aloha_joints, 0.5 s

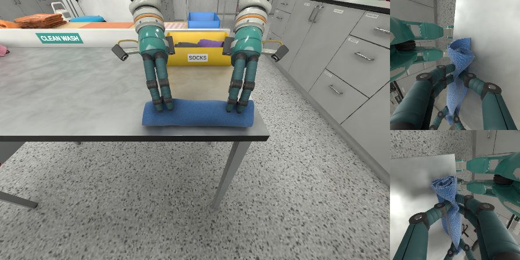R joints 92 28 -105 52 139 -88 -144, 434 -88 848, -61 15 -78, -78 5 62, 5, tips 0 -14 146, 12 7 147, -12 8 148. L joints 91 25 -102 48 137 -90 -142, 438 68 848, -61 -16 -78, 78 6 -62, 4, tips 0 15 146, 12 -7 148, -12 -6 148. Torso joints 483. Base. Head 0 48. Camera 187 0 1037, 67 0 -74, 0 -100 0
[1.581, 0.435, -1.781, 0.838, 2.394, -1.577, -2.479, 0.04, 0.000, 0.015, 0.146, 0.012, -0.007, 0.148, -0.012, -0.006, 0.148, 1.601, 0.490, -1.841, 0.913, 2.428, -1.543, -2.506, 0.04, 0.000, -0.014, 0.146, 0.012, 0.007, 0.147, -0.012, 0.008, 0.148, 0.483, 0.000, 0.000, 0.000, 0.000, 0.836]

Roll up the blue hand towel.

[1.532, 0.311, -1.771, 0.557, 2.412, -1.734, -2.568, 0.00, 0.000, 0.006, 0.143, 0.012, 0.001, 0.144, -0.012, 0.003, 0.144, 1.548, 0.386, -1.828, 0.675, 2.450, -1.686, -2.574, 0.00, 0.000, -0.005, 0.142, 0.012, -0.001, 0.144, -0.012, -0.003, 0.144, 0.483, 0.000, 0.000, 0.000, -0.001, 0.836]
